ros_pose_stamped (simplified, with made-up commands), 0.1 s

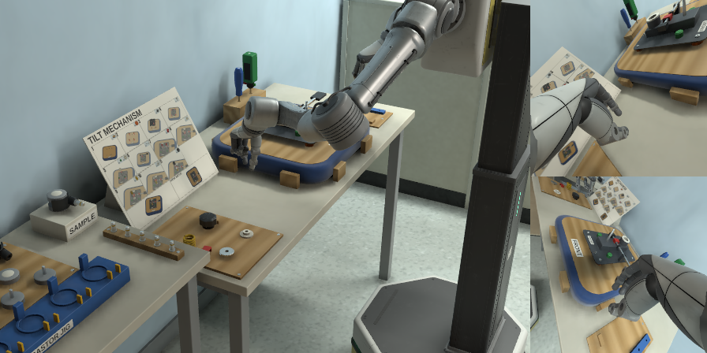R 403 -257 180, 0 1 -100, 76 65 1, 26, tips 15 29 134, 26 72 136, 7 72 135, -11 43 71. L 522 351 124, 0 -1 -100, -85 52 0, 14, tips 15 -30 134, 16 -72 136, 7 -47 80, -11 -43 71. Base. Camera -458 1999 1116, 43 -77 -48, -87 -49 0
right_pose: {position: {x: 0.4034, y: -0.2567, z: 0.1801}, orientation: {x: -0.420, y: -0.907, z: -0.004, w: 0.000}}
right_gripper: {position: 0.0259}
right_thumb: {thumb_x: 0.0151, thumb_y: 0.0295, thumb_z: 0.1345}
right_index: {index_x: 0.0258, index_y: 0.0716, index_z: 0.1356}
right_middle: {middle_x: 0.0067, middle_y: 0.0715, middle_z: 0.1353}
right_ring: {ring_x: -0.0108, ring_y: 0.0433, ring_z: 0.0714}
left_pose: {position: {x: 0.5218, y: 0.3514, z: 0.1235}, orientation: {x: 0.489, y: -0.872, z: 0.003, w: 0.002}}
left_gripper: {position: 0.0136}
left_thumb: {thumb_x: 0.0151, thumb_y: -0.0297, thumb_z: 0.1340}
left_index: {index_x: 0.0162, index_y: -0.0715, index_z: 0.1357}
left_middle: {middle_x: 0.0070, middle_y: -0.0475, middle_z: 0.0800}
left_ring: {ring_x: -0.0107, ring_y: -0.0434, ring_z: 0.0711}
base: {forward: 0.0000, left: 0.0000, turn_left: 0.000}

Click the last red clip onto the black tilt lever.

right_pose: {position: {x: 0.4034, y: -0.2567, z: 0.1801}, orientation: {x: -0.420, y: -0.907, z: -0.003, w: 0.000}}
right_gripper: {position: 0.0265}
right_thumb: {thumb_x: 0.0154, thumb_y: 0.0289, thumb_z: 0.1339}
right_index: {index_x: 0.0258, index_y: 0.0717, index_z: 0.1357}
right_middle: {middle_x: 0.0067, middle_y: 0.0716, middle_z: 0.1353}
right_ring: {ring_x: -0.0107, ring_y: 0.0433, ring_z: 0.0715}
left_pose: {position: {x: 0.5134, y: 0.4073, z: 0.1157}, orientation: {x: 0.563, y: -0.826, z: -0.002, w: 0.002}}
left_gripper: {position: 0.0138}
left_thumb: {thumb_x: 0.0153, thumb_y: -0.0289, thumb_z: 0.1344}
left_index: {index_x: 0.0167, index_y: -0.0722, index_z: 0.1358}
left_middle: {middle_x: 0.0069, middle_y: -0.0474, middle_z: 0.0801}
left_ring: {ring_x: -0.0103, ring_y: -0.0431, ring_z: 0.0711}
base: {forward: 0.0001, left: 0.0001, turn_left: 0.000}
